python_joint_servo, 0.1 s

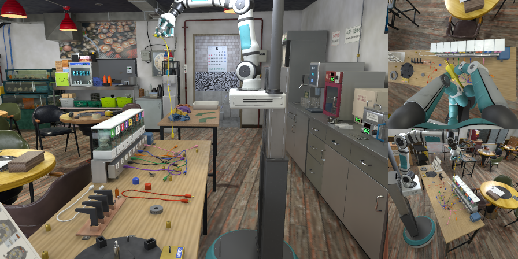R joints 24 0 87 30 70 116, 600 -112 1600, 55 27 -79, -63 -49 -60, 39, tips 0 28 100, 13 -1 144, 16 22 108, -16 22 109, -13 -2 144. Torso joints 919. Base. Camera 183 1751 1418, 10 -97 -21, -99 -11 -1
arm.servo_j([0.421, -0.001, 1.518, 0.523, 1.218, 2.021])
arm.gripper.move(0.039)
arm.move_thumb(0.000, 0.028, 0.100)
arm.move_index(0.013, -0.001, 0.144)
arm.move_middle(0.016, 0.022, 0.108)
arm.move_ring(-0.016, 0.022, 0.109)
arm.move_little(-0.013, -0.002, 0.144)
torso.move(0.919)
base.move(0.000, 0.000, 0.000)

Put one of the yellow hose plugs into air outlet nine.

arm.servo_j([0.507, 0.057, 1.471, 0.549, 1.194, 1.942])
arm.move_index(-0.001, 0.001, 0.135)
arm.move_little(0.001, 0.001, 0.135)
base.move(0.000, 0.000, 0.001)
